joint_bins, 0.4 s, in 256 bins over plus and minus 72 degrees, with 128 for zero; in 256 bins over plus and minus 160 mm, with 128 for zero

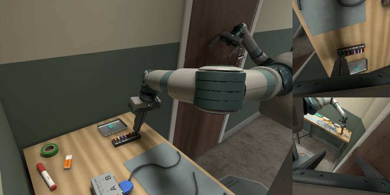R joints 67 30 -34 103 -65 85 -49, 543 -32 1135, -20 86 -48, 89 36 28, 128. L joints 54 115 -70 123 83 -64 18, 325 658 890, 18 16 -97, -5 99 15, 3. Torso joints 632. Camera -292 967 1409, 77 -44 -46, -47 -88 4

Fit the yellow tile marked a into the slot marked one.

128 128 128 128 128 128 128 255 128 129 130 128 130 127 127 16 128
